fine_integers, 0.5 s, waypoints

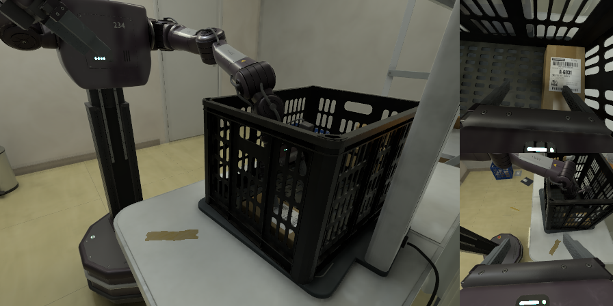R 530 -129 412, -6 70 -71, 100 9 0, 110. L 772 207 99, 44 4 -90, 2 -100 -4, 110. Camera 1061 -216 417, -72 57 -41, 61 79 3
52966,-12915,41211,-16712,-18285,-6961,11000,77158,20746,9904,-30198,-173,-7008,11000

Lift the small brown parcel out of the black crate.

52974,-12962,41229,-16708,-18281,-6962,11000,76607,20983,8781,-30170,-250,-6809,11000
